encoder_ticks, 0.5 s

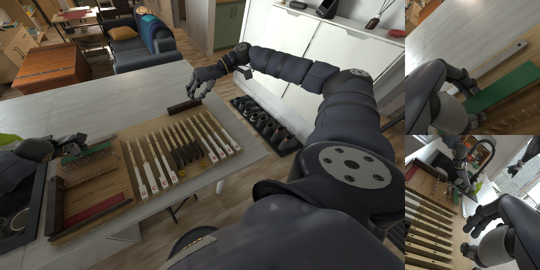R joints 74 72 -76 91 144 -60 -73, 519 -280 1132, 12 42 -90, 24 87 43, 13, tips 15 33 125, 24 61 125, 7 61 125, -10 41 66, -22 39 60. L joints 70 41 -85 86 44 -53 55, 656 190 964, 5 -2 -100, -100 8 -5, 25, tips 15 -27 124, 24 -67 126, 7 -67 126, -10 -43 56, -22 -41 51. Torso joints 795. Base. Camera 113 -42 1500, 51 -34 -79, -55 -83 0
2892,2872,1188,3085,3682,1364,1212,13,15,33,125,24,61,125,7,61,125,-10,41,66,-22,39,60,2845,2510,1078,3029,2547,1449,2672,25,15,-27,124,24,-67,126,7,-67,126,-10,-43,56,-22,-41,51,795,0,0,2048

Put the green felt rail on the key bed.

2892,2872,1188,3085,3682,1363,1211,13,16,34,125,24,60,125,7,60,125,-10,41,65,-21,39,59,2839,2507,1077,3023,2541,1455,2674,10,16,-44,120,23,-58,123,6,-57,122,-10,-42,56,-22,-41,51,795,0,0,2048
